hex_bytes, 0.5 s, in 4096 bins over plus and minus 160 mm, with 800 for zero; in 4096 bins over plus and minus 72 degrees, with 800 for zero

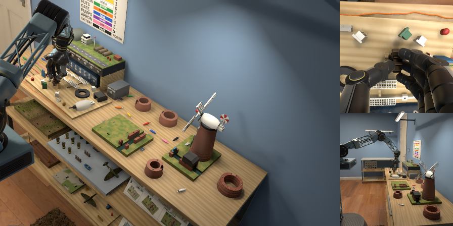R -490 1021 1609, -14 99 -6, -75 -7 66, 11, tips 0 -15 174, 30 12 176, 0 20 179, -30 11 176. Base. Camera 1106, 11 58 80, 98 -18 0

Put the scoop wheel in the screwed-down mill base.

82480F700800800800FFF8007D981D80080C808800808807800820810800800800
